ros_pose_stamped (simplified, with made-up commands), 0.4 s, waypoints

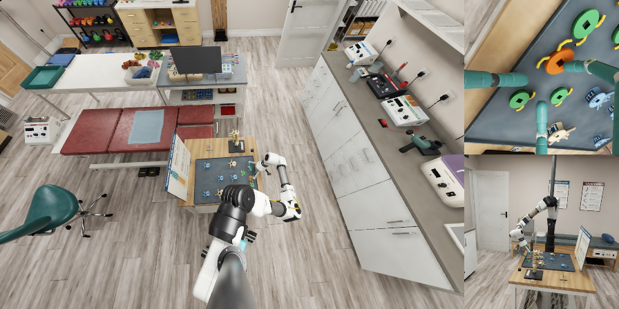R 11 -564 819, 34 16 -93, 76 53 37, 47, tips 0 -25 168, 34 22 199, -21 12 167. Base. Head -69 61. Camera -10 -70 2031, 17 -44 -88, -94 -35 0
pose: {position: {x: 0.0109, y: -0.5637, z: 0.8192}, orientation: {x: 0.462, y: 0.866, z: 0.152, w: 0.115}}
gripper: {position: 0.0466}
thumb: {thumb_x: 0.0000, thumb_y: -0.0246, thumb_z: 0.1678}
index: {index_x: 0.0341, index_y: 0.0215, index_z: 0.1986}
middle: {middle_x: -0.0209, middle_y: 0.0120, middle_z: 0.1674}
base: {forward: 0.0000, left: 0.0000, turn_left: 0.000}
head: {pan: -1.208, tilt: 1.072}

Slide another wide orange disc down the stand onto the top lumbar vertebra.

pose: {position: {x: 0.0333, y: -0.5596, z: 0.8180}, orientation: {x: 0.461, y: 0.867, z: 0.150, w: 0.116}}
gripper: {position: 0.0465}
thumb: {thumb_x: 0.0000, thumb_y: -0.0251, thumb_z: 0.1676}
index: {index_x: 0.0343, index_y: 0.0210, index_z: 0.1990}
middle: {middle_x: -0.0211, middle_y: 0.0122, middle_z: 0.1681}
base: {forward: 0.0000, left: -0.0001, turn_left: 0.000}
